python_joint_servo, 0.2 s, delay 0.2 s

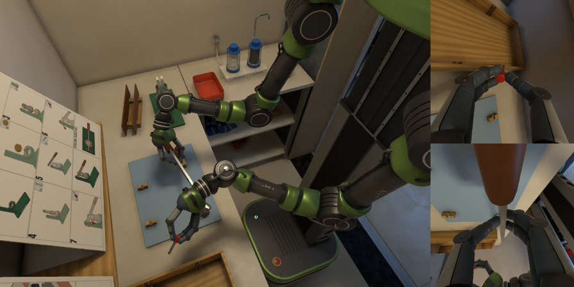R joints 17 10 98 40 -88 164, 525 -226 143, -21 46 -86, -95 -29 7, 2, tips 0 -10 144, 12 8 146, -12 8 147. L joints -38 3 96 -82 -56 -135, 593 81 202, 62 55 -56, 75 -19 64, 6, tips 0 12 145, 12 -10 146, -12 -13 147. Torso joints 692. Base. Camera 553 363 993, -18 -58 -80, -94 33 -2
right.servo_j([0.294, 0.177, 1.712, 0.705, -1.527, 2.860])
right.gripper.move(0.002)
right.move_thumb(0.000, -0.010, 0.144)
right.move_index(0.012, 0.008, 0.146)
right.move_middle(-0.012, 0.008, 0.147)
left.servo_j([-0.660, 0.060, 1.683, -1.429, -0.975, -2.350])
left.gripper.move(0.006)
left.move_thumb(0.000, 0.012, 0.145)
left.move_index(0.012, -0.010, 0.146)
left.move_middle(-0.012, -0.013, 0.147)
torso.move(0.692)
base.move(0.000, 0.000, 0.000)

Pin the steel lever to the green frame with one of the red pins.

right.servo_j([0.418, 0.053, 2.024, 0.813, -1.850, 2.807])
right.gripper.move(0.000)
right.move_thumb(0.000, 0.014, 0.130)
right.move_index(0.012, -0.013, 0.135)
right.move_middle(-0.012, -0.012, 0.136)
left.servo_j([-0.659, 0.061, 1.681, -1.429, -0.974, -2.350])
left.gripper.move(0.000)
left.move_thumb(0.000, 0.000, 0.140)
left.move_index(0.012, -0.003, 0.144)
left.move_middle(-0.012, 0.001, 0.141)
